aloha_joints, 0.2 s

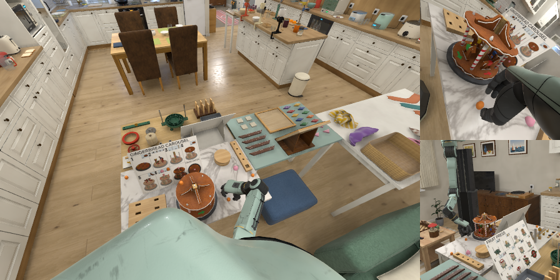R joints -26 7 74 37 -81 -93, 394 289 62, 0 0 -100, -39 92 0, 38, tips 20 27 148, 30 85 150, 8 84 149, -14 48 80. Torso joints 842. Base. Head 54 50. Camera 76 62 1038, 38 52 -77, 81 -59 0
[-0.452, 0.128, 1.297, 0.648, -1.422, -1.619, 0.33, 0.020, 0.027, 0.148, 0.030, 0.085, 0.150, 0.008, 0.084, 0.149, -0.014, 0.048, 0.080, 0.842, 0.000, 0.000, 0.000, 0.938, 0.873]

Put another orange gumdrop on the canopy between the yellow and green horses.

[-0.452, 0.131, 1.279, 0.650, -1.410, -1.628, 0.33, 0.020, 0.027, 0.148, 0.031, 0.085, 0.149, 0.008, 0.085, 0.149, -0.014, 0.048, 0.080, 0.842, 0.000, 0.000, 0.000, 0.938, 0.873]
